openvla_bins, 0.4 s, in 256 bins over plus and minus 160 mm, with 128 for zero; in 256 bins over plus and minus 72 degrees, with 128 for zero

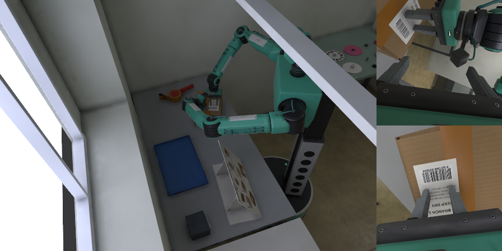R 191 -162 2125, 7 75 66, -99 -3 15, 36. L 151 -169 1966, 74 -19 64, 25 -81 -53, 110. Base. Camera 1635, -8 -66 -75

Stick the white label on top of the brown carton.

126 145 117 128 128 128 83 128 128 128 128 128 128 255 128 128 128
